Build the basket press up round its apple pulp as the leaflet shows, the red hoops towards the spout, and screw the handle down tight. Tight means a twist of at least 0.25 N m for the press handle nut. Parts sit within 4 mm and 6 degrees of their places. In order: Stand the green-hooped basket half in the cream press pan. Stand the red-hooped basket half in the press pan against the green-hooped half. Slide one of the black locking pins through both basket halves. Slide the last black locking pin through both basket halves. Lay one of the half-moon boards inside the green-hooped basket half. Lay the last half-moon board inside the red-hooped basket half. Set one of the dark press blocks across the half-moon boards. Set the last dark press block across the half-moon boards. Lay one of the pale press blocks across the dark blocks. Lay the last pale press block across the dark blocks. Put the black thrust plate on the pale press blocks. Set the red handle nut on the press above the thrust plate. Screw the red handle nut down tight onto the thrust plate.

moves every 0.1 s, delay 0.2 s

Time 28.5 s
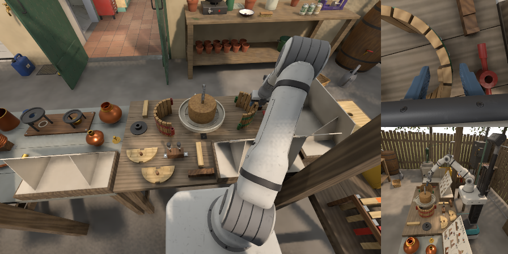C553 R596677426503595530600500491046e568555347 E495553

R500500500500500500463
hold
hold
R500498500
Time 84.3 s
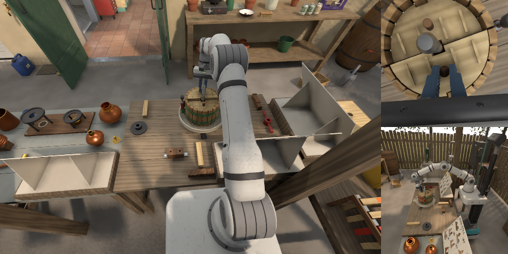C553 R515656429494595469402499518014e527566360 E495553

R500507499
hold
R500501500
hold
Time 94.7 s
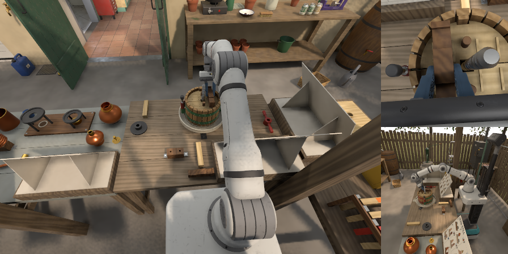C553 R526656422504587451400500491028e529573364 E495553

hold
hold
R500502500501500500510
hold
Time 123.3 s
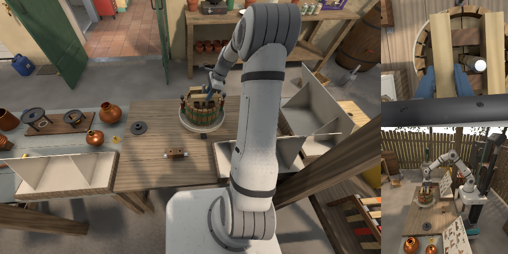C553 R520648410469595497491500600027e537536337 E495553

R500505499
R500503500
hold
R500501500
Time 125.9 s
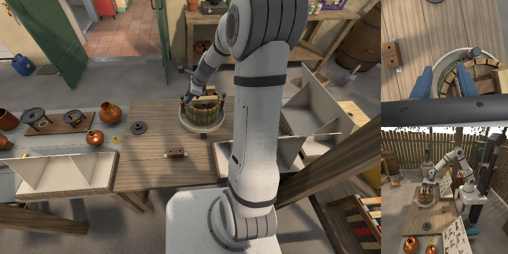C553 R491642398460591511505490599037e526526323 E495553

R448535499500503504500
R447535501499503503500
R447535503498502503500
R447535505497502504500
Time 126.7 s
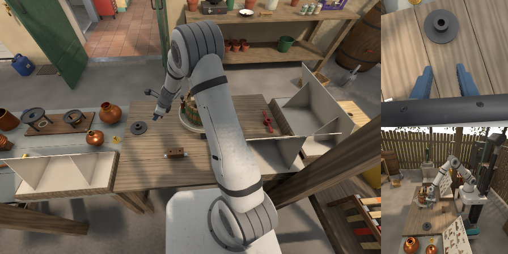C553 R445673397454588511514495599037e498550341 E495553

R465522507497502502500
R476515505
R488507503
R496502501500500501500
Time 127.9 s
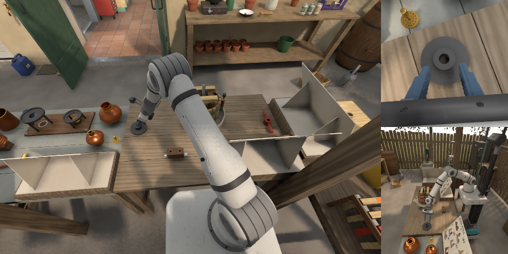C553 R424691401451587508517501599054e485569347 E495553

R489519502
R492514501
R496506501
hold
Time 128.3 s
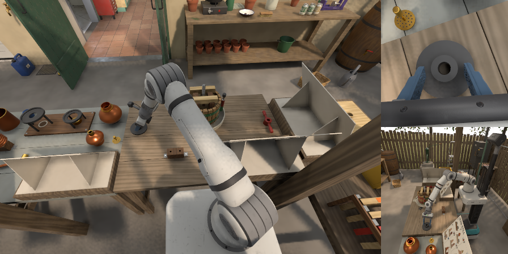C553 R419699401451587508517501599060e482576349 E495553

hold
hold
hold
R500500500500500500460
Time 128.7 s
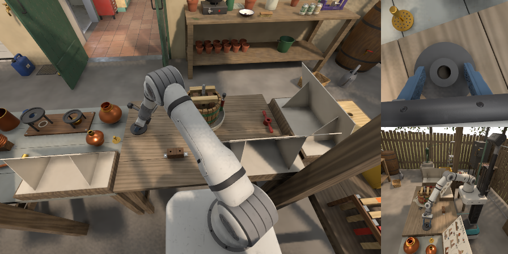C553 R418700402451587508517500599060e481577349 E495553

R500500500500500500460
R500500500500500500460
R500500499500500500460
R500500499500500500460
R500500500500500500490
R500498500500500500490
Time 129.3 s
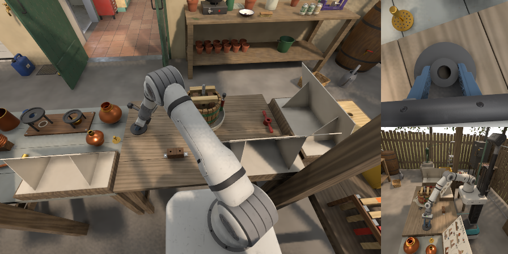C553 R418700402451587508517501599040e481577349 E495553

R500489500500500500490
R500476500
R500463500501502501500
R501455500501504501500
R504449501500506500500
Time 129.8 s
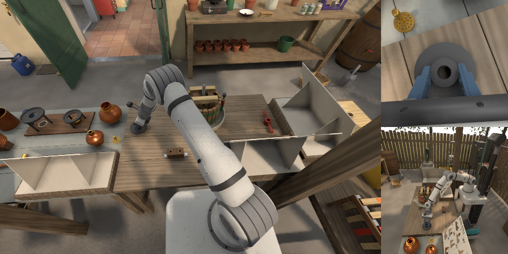C553 R418697401452587508517501599040e482574347 E495553

R507443502500508500500
R513441503500510500500
R519443504500510501500
R527448506500510501500
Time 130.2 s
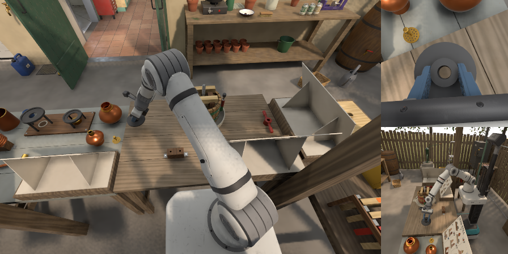C553 R420674402452587513527500596040e488555339 E495553

R535452507500511500500
R542458507500510500500
R547464508500510500500
R551470509500509500490
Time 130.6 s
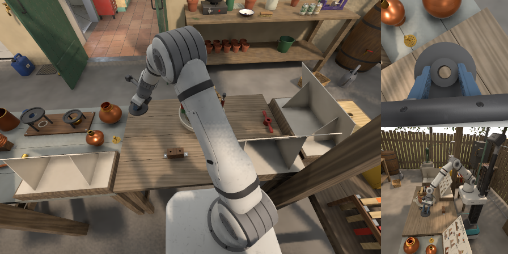C553 R432654405455587520541500591039e499541332 E495553

R553473509500509500490
R554475509500509500490
R554475509500509500500
R554475509500509500500
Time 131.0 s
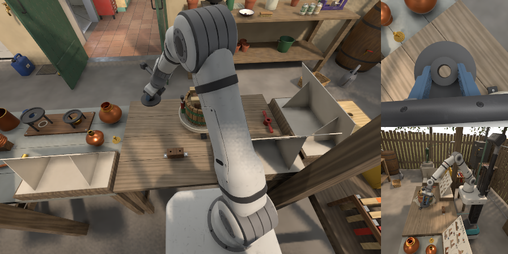C553 R453642408458587526552500585039e511532327 E495553

R555475509500509500500
R555475509500509500500
R555475509501509500500
R554475509501509500500
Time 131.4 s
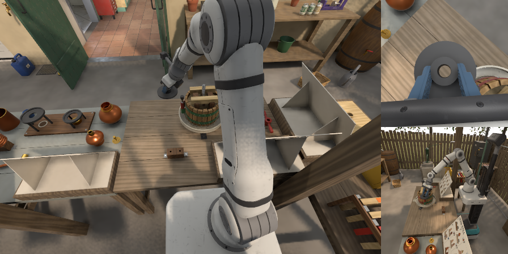C553 R475633413461587531563501578039e521526321 E495553

R554475509500509500500
R555477510500510500500
R554479510500510500500
R546486508501509500500
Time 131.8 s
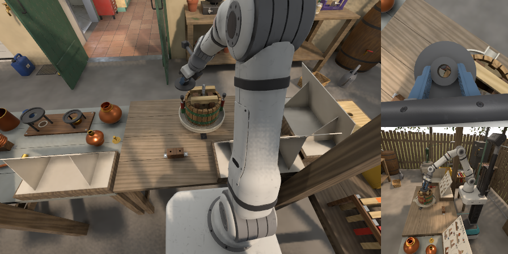C553 R497623416466587535572501569039e530522316 E495553

R536494506501507500500
R521507503500506500500
R509517502500504500500
R501521500500502500500
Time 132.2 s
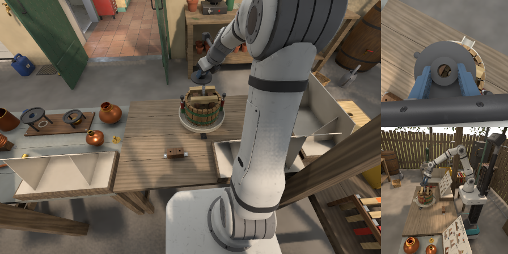C553 R515619420470587540580500560039e534522316 E495553

R500518500
R501510499501501500500
hold
hold
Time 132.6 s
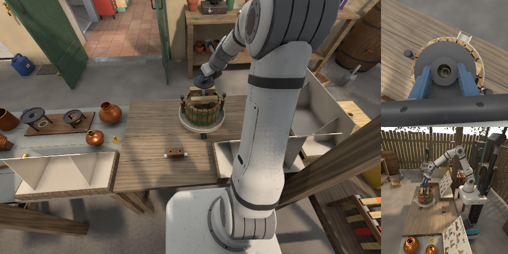C553 R516628420471587540582501558039e534524319 E495553

hold
hold
R500504499
R500510499
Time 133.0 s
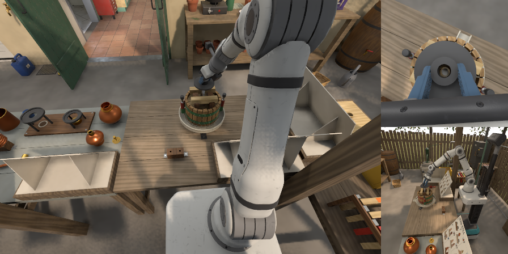C553 R516628420472587541582500557039e534524319 E495553

R500515499
R501515499
R500516498
R500515499500500500500
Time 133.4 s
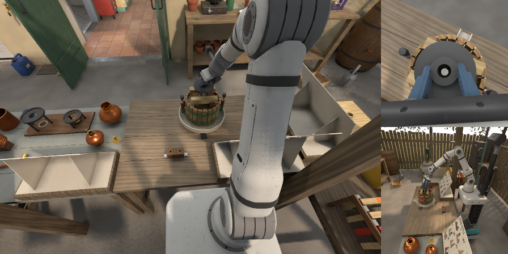C553 R516634420472587541582500557039e534525321 E495553

R500513499
R501511499
R501508499
R500506499
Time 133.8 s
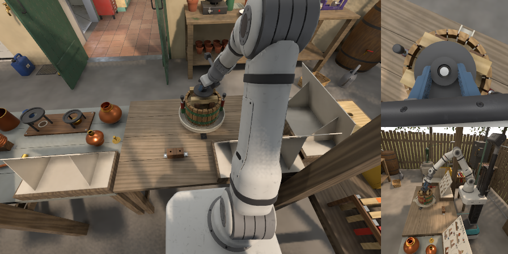C553 R516641420472587540582500557039e534528326 E495553

R500503499
hold
hold
R500501500500500500512
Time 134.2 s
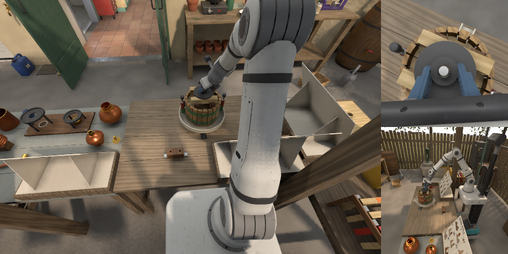C553 R516643420472587540582500557039e534528327 E495553

hold
hold
hold
R500498499
R503490495
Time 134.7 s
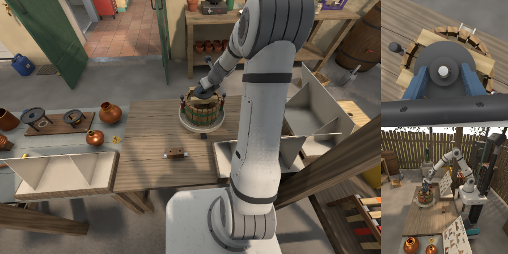C553 R516643420472587540582501557051e534529327 E495553

R507481491500499500500
R510477487500498499500
R513480485501497497500
R520492483503491494500
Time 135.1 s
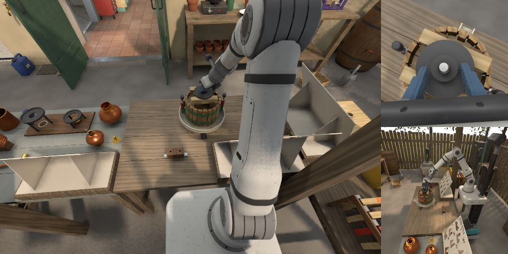C553 R518638418471587540582500558051e535525322 E495553

R530506480506484489500
R540517478507477485500
R545522476507473482500
R548524478507470480500
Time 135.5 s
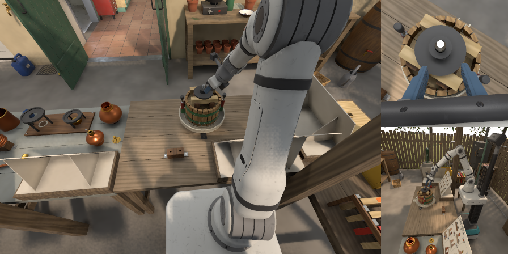C553 R528637410474587541570487570051e539522317 E495553

R551526480506468479500
R554528483504465479500
R556529486503464479500
R557529491501462479500
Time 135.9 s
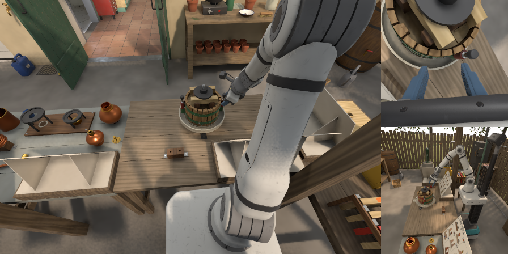C553 R548647401481590540527466590051e547524319 E495553

R557529494500461479500
R557530499498461480500
R558530503496461481500
R557529508494460483500
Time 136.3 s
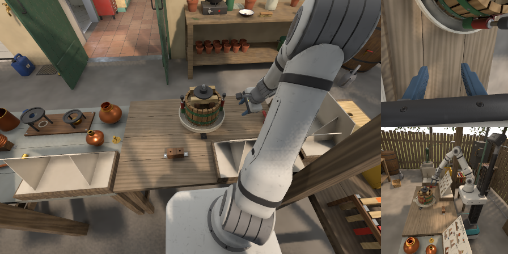C553 R572659398488594533466465587051e559532326 E495553

R556529512493460485500
R556528516492461487500
R554527519491462489500
R551525522490463491500
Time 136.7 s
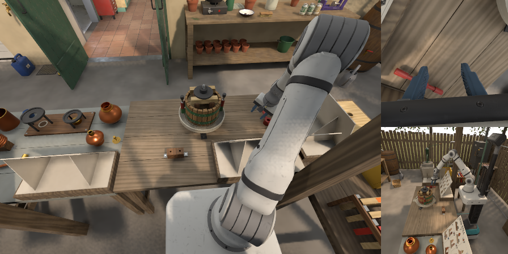C553 R595671402494598520418484555051e572546337 E495553

R545523522490467493500
R534517518491475495500
R522511513494483497500
R511504508
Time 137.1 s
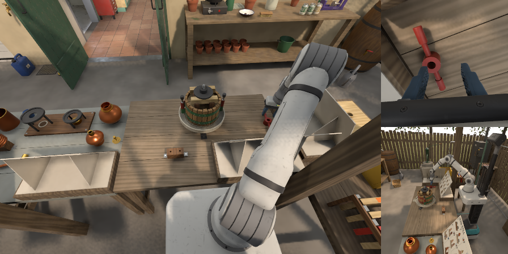C553 R615682410498600504400498509051e581565347 E495553

hold
R500499500500500500500
hold
hold
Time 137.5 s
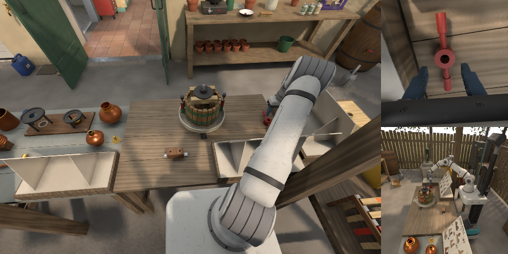C553 R620684413499600500400499498051e582569349 E495553

R500510501500500500509
R500521501
R499528501
R499528501
R500526500
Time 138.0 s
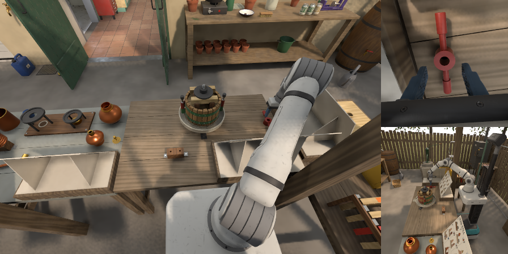C553 R620689413499600500400499498060e583574350 E495553

R501523500
R500518499
R499513500
R500507500
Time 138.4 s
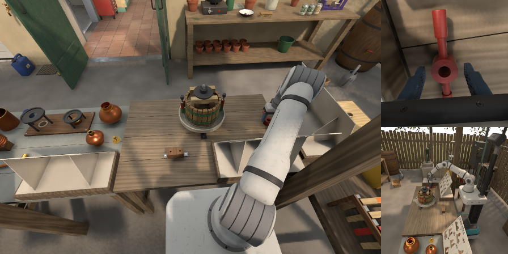C553 R619699413499600499400499498060e584579352 E495553

hold
hold
hold
R500500500500500500460
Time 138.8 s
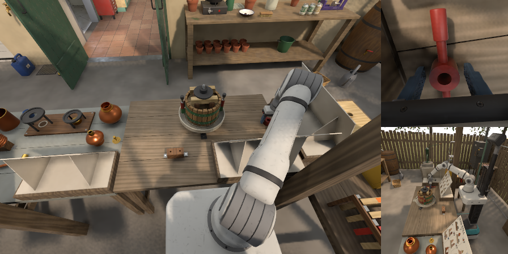C553 R619702413499600500400499498060e585582353 E495553

R500500500500500500460
R500500500500500500460
R500500500500500500460
R500500500500500500460
R500500500500500500490
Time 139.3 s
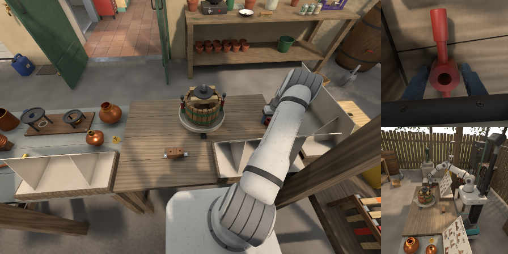C553 R619702413499600500400499498048e585582353 E495553

R500499500500500500490
R500499500500500500490
R500494500
R500483500500499500500
R500470500500496500500
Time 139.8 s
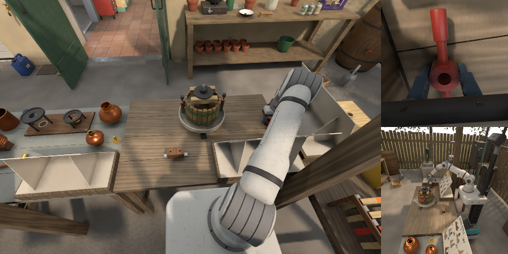C553 R619702413499600499400499498042e584581353 E495553

R500462500501492500500
R499454499500485500500
R499447500500478500500
R496442500500472500500
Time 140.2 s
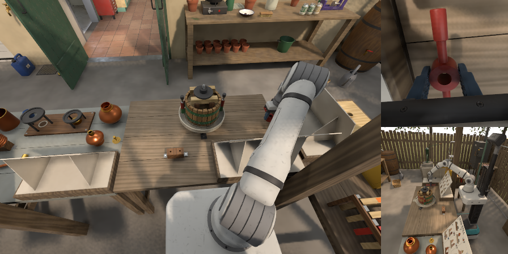C553 R619688413499600500401499486042e582572349 E495553

R493442500500470500500
R490442500500469499500
R486444500500468500500
R480446501500466500500
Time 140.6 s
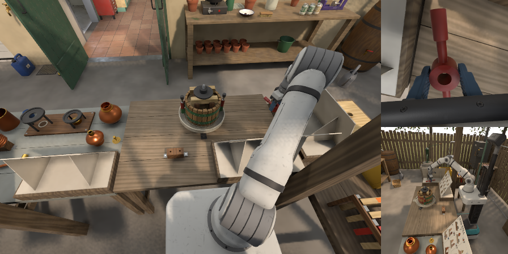C553 R617665413500600500416500446042e577557344 E495553

R473449502500465500500
R465456503500465500500
R457464502500466500500
R451474503500467500500
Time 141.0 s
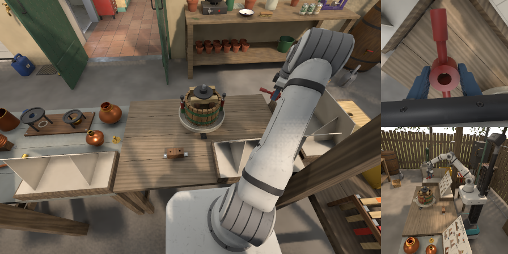C553 R606644414500600500452500412042e569545338 E495553

R446482504500470500500
R444488504500472500500
R444490503500472500500
R445490503500472500500
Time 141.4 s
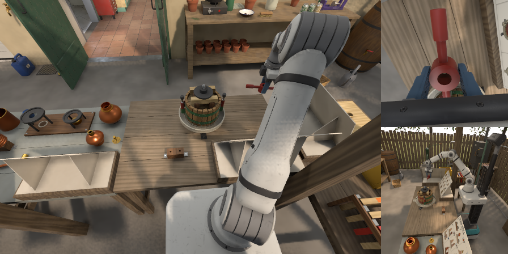C553 R584637415500600500495500400042e557538335 E495553

R445489503500473500500
R444490504500473500500
R444490504500473500500
R444490503500473501500
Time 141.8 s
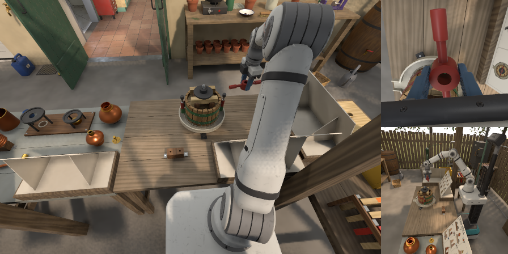C553 R564633416500600500530500405042e549535334 E495553

R444489503499473501500
R444489503500472500500
R444489504500472500500
R448491503500474500500
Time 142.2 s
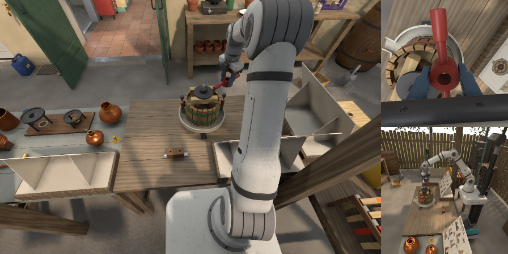C553 R538629418500600500569500428042e536533333 E495553

R454493503500477500500
R465499503500483501500
R479507501500490501500
R491509500500496500500
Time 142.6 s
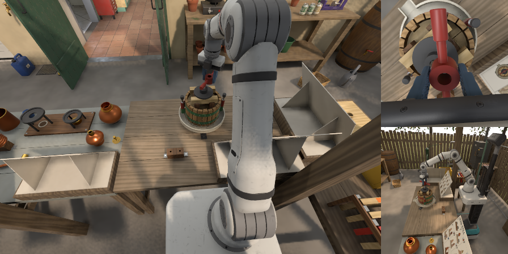C553 R518627419500600500589499454042e528533333 E495553

hold
R500499500
hold
hold
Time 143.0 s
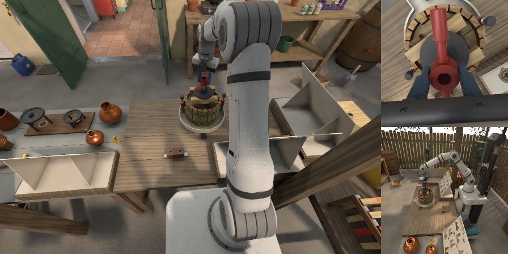C553 R516630419500600500591499458042e527534334 E495553

R500498499
hold
R500499499
R500501499500500501500
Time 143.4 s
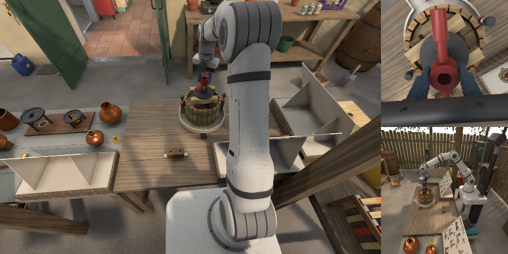C553 R516630419500600500591499457042e527534334 E495553

R500503499
R500504499
R500503499
R500501499
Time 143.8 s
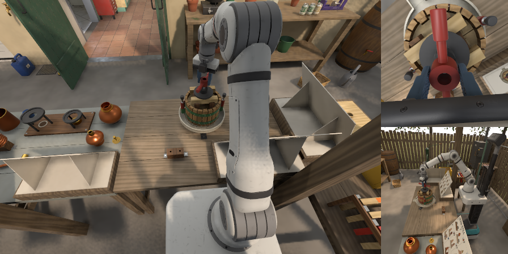C553 R516632419500600500591500458042e527535335 E495553

R500500499
hold
R500500499500510500500
R500500499500529500500
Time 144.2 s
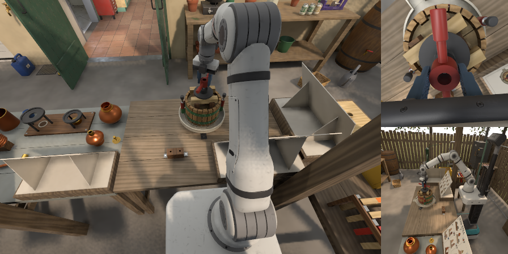C553 R516632419500600500591500458042e527535335 E495553

R500500499500543501500
R500500499500547501500
R500499499500547501500
R499499499500548500500
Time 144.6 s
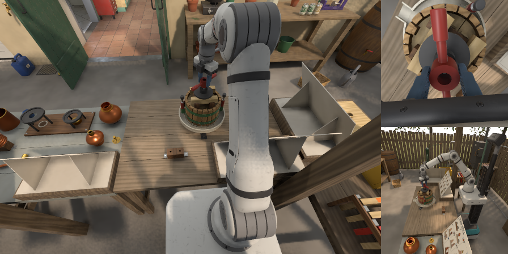C553 R516633419500600500557500418042e527535335 E495553

R499500499500548500500
R499500499500548501500
R499500499500548500500
R499500499500548500500
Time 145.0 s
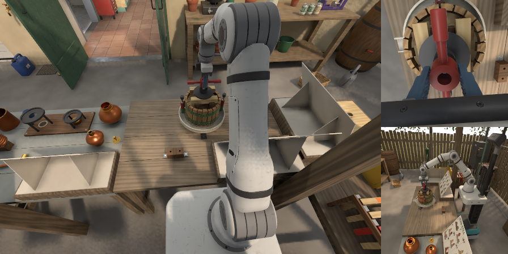C553 R516633419500600500499500400042e527535335 E495553

R499500499500547500500
R499500499500547500500
R499499499500537500500
R499499499500519500500
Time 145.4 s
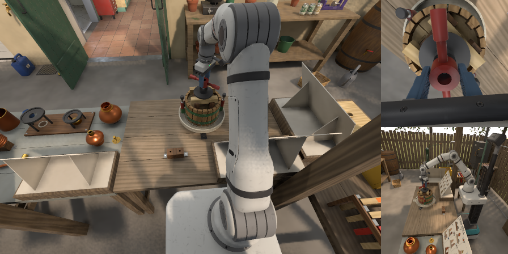C553 R516633419500600499429500429042e527535335 E495553

hold
hold
R499501499500500500512
hold
hold
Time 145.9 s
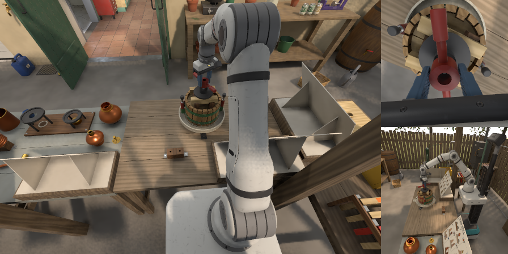C553 R516633419500600499418500443042e527535335 E495553

hold
R500498500
R500490500
R500481500
